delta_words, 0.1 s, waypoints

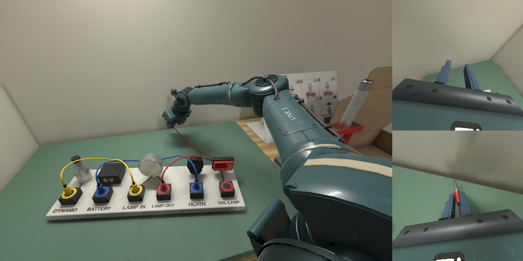R -117 392 680, -39 81 44, 76 1 65, 12. L -411 155 149, -87 43 23, 26 0 97, 31. Base. Head -43 32. Camera 453, 0 53 85, 100 0 0

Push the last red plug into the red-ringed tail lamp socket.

R down 1 tipaway 0 close 12 L right 0 ccw 1 B500500500 E501500
